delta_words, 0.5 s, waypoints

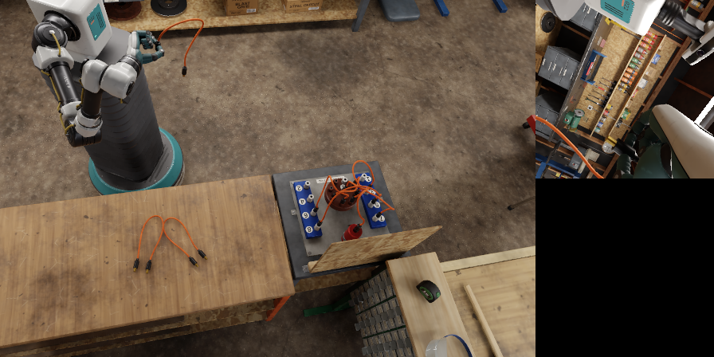R -238 940 925, 78 19 60, -60 -6 80, 2, tips 18 36 105, 18 61 107, 7 45 62, -10 43 56, -22 42 51. Base. Camera 2387, 9 89 45, 100 -10 0

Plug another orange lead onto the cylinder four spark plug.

R left 6 up 1 near 2 tipaway 0 close 2t503526483i508470473m500499501r500500500l500500500 B512512492
